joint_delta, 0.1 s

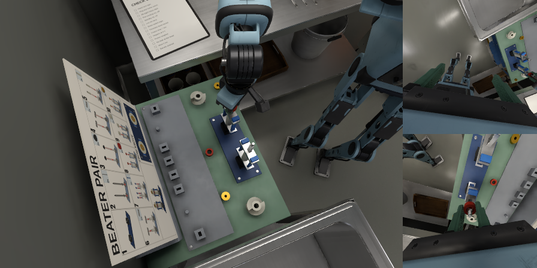R joints 86 98 -88 117 86 -77 -51, 293 -514 973, 0 0 -100, 95 -32 0, 26. L joints 118 0 -71 85 -74 110 -90, 360 -61 1255, 0 0 -100, 0 -100 0, 110. Torso joints 503. Base. Camera 623 -480 1629, -31 -13 -94, -34 94 -1

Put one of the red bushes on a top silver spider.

R476490480491481541506475 L500500500501500500500500 B500500500
